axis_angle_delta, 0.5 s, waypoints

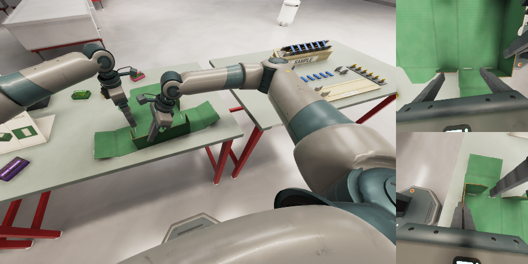R 524 56 57, -3 50 -87, 100 8 1, 3. L 663 127 79, 0 0 -100, -98 -21 0, 110. Base. Camera 127 -24 553, 58 -19 -79, -32 -95 0

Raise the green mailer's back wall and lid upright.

right position: -0.4 0.0 -0.1; rotation: -0.25 0.46 0.85 0.6; gripper: 0.1
left position: 3.5 1.8 -2.0; rotation: -0.01 0.03 -1.00 5.1
base: 0.0 0.1 0.0
